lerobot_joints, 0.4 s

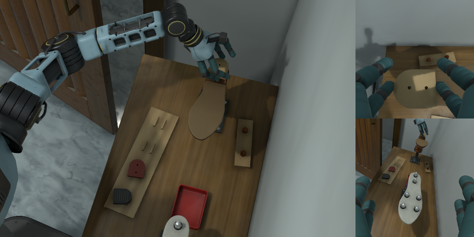R joints 43 28 -20 88 107 -91 15, 493 -77 411, -14 92 -36, 93 25 26, 112, tips 19 -66 131, 19 66 131, -19 66 131, -19 -66 131. L joints -18 55 46 81 69 -67 63, 427 678 273, 65 10 -75, 15 -99 -1, 56, tips 19 36 131, 19 -36 131, -19 -36 131, -19 37 131. Torso joints 794. Base. Camera 602 -181 1706, -14 41 -90, 92 39 3
{"right_j1.pos": 42.8, "right_j2.pos": 28.1, "right_j3.pos": -20.4, "right_j4.pos": 88.1, "right_j5.pos": 106.7, "right_j6.pos": -91.4, "right_j7.pos": 15.0, "right_grip.pos": 100, "right_thumb_x.pos": 18.6, "right_thumb_y.pos": -65.8, "right_thumb_z.pos": 131.2, "right_index_x.pos": 18.6, "right_index_y.pos": 65.7, "right_index_z.pos": 131.2, "right_middle_x.pos": -18.6, "right_middle_y.pos": 65.7, "right_middle_z.pos": 131.2, "right_ring_x.pos": -18.6, "right_ring_y.pos": -65.7, "right_ring_z.pos": 131.2, "left_j1.pos": -18.3, "left_j2.pos": 54.6, "left_j3.pos": 45.9, "left_j4.pos": 81.4, "left_j5.pos": 69.4, "left_j6.pos": -66.8, "left_j7.pos": 63.5, "left_grip.pos": 50, "left_thumb_x.pos": 18.6, "left_thumb_y.pos": 36.3, "left_thumb_z.pos": 131.2, "left_index_x.pos": 18.6, "left_index_y.pos": -36.0, "left_index_z.pos": 131.1, "left_middle_x.pos": -18.6, "left_middle_y.pos": -36.4, "left_middle_z.pos": 131.2, "left_ring_x.pos": -18.6, "left_ring_y.pos": 37.0, "left_ring_z.pos": 131.3, "t1.pos": 794.1, "forward.pos": 0.0, "left.pos": 0.0, "turn_left.pos": 0.0}

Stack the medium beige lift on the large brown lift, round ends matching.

{"right_j1.pos": 42.8, "right_j2.pos": 28.1, "right_j3.pos": -20.4, "right_j4.pos": 88.1, "right_j5.pos": 106.7, "right_j6.pos": -91.4, "right_j7.pos": 15.0, "right_grip.pos": 100, "right_thumb_x.pos": 18.6, "right_thumb_y.pos": -65.8, "right_thumb_z.pos": 131.2, "right_index_x.pos": 18.6, "right_index_y.pos": 65.7, "right_index_z.pos": 131.2, "right_middle_x.pos": -18.6, "right_middle_y.pos": 65.7, "right_middle_z.pos": 131.2, "right_ring_x.pos": -18.6, "right_ring_y.pos": -65.7, "right_ring_z.pos": 131.2, "left_j1.pos": -17.7, "left_j2.pos": 53.4, "left_j3.pos": 44.2, "left_j4.pos": 80.0, "left_j5.pos": 69.1, "left_j6.pos": -64.7, "left_j7.pos": 62.0, "left_grip.pos": 50, "left_thumb_x.pos": 18.6, "left_thumb_y.pos": 36.2, "left_thumb_z.pos": 131.8, "left_index_x.pos": 18.6, "left_index_y.pos": -36.3, "left_index_z.pos": 131.2, "left_middle_x.pos": -18.6, "left_middle_y.pos": -32.0, "left_middle_z.pos": 131.1, "left_ring_x.pos": -18.6, "left_ring_y.pos": 31.9, "left_ring_z.pos": 131.1, "t1.pos": 794.1, "forward.pos": -0.2, "left.pos": 0.1, "turn_left.pos": 0.0}
